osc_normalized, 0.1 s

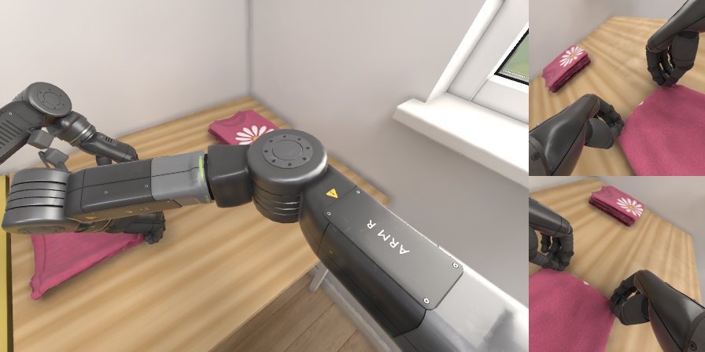R 461 189 31, 8 29 -95, 47 -86 -21, 0, tips 16 43 123, 21 58 125, 4 56 125, -13 52 121, -27 54 109. L 593 249 30, -22 13 -97, -15 97 17, 0, tips 15 -50 120, 21 -55 125, 5 -52 123, -12 -51 121, -27 -53 109. Base. Camera 164 -13 479, 67 -15 -73, -18 -98 3

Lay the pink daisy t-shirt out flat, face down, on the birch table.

[0.000, 0.000, 0.012, 0.000, 0.000, 0.000, 1.00, -0.007, -0.032, 0.012, 0.002, 0.017, 0.012, -0.001, 0.013, 0.001, 0.000, 0.026, 0.000, 0.000, 0.017, 0.000, 0.000, 0.000, 0.013, 0.000, 0.000, 0.000, 1.00, -0.006, 0.063, 0.025, 0.000, -0.037, 0.013, 0.004, -0.019, 0.008, 0.000, -0.024, -0.001, -0.006, -0.019, 0.000, 0.000, 0.000, 0.000]
